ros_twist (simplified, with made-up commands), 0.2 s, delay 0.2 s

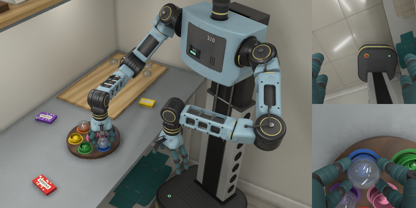R 508 -161 49, 0 0 -100, 89 -46 0, 34, tips 19 -25 130, 19 25 131, -19 25 130, -19 -25 130. L 411 151 135, 0 0 -100, 0 -100 0, 112, tips 19 66 131, 19 -66 131, -19 -66 131, -19 66 131. Base. Camera 1042 808 1051, -52 -61 -59, -77 64 2

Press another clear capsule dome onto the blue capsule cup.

right_twist: {linear: {x: 0.000, y: 0.000, z: 0.000}, angular: {x: 0.00, y: 0.00, z: 0.00}}
right_gripper: {position: 0.048}
right_thumb: {thumb_x: -0.002, thumb_y: -0.024, thumb_z: 0.001}
right_index: {index_x: 0.000, index_y: 0.025, index_z: -0.003}
right_middle: {middle_x: 0.000, middle_y: 0.023, middle_z: 0.000}
right_ring: {ring_x: 0.000, ring_y: -0.025, ring_z: 0.000}
left_twist: {linear: {x: 0.000, y: 0.000, z: 0.000}, angular: {x: 0.00, y: 0.00, z: 0.00}}
left_gripper: {position: 0.112}
left_thumb: {thumb_x: 0.000, thumb_y: 0.000, thumb_z: 0.000}
left_index: {index_x: 0.000, index_y: 0.000, index_z: 0.000}
left_middle: {middle_x: 0.000, middle_y: 0.000, middle_z: 0.000}
left_ring: {ring_x: 0.000, ring_y: 0.000, ring_z: 0.000}
cmd_vel: {linear: {x: 0.000, y: 0.000}, angular: {z: 0.00}}
